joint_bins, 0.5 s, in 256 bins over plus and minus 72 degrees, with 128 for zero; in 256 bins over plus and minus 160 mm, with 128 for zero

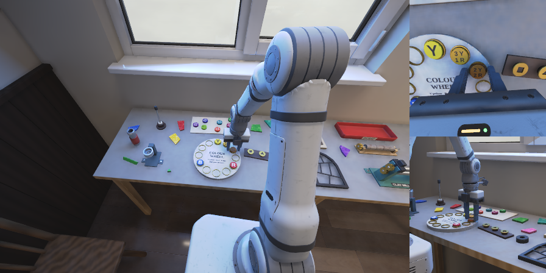R joints -11 28 121 0 31 5, 493 88 795, -1 0 -100, 11 -99 0, 41. Torso joints 414. Camera 0 161 1442, 64 9 -76, 14 -99 0

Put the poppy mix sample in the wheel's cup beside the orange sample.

125 126 116 128 142 102 94 128
